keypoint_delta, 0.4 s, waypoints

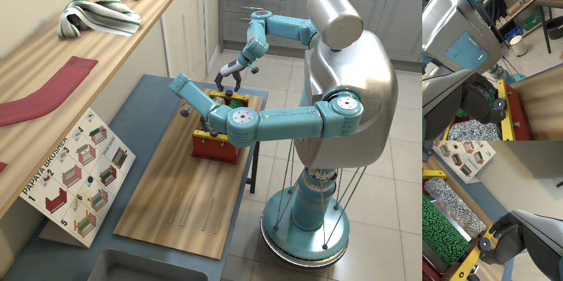R 53 909 1204, 0 100 0, -99 0 14, 44, tips 15 17 124, 21 76 125, 4 76 125. L -11 908 960, 0 100 0, -99 0 -12, 44, tips 15 -17 124, 21 -77 125, 4 -76 125. Base. Camera 1086, -2 71 70, 100 2 0

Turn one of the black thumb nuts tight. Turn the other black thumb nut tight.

R499501499497500510505500491t500500500i500500500m500500500 L500501500497500488502500511t501500500i500500500m500500500 B500500500
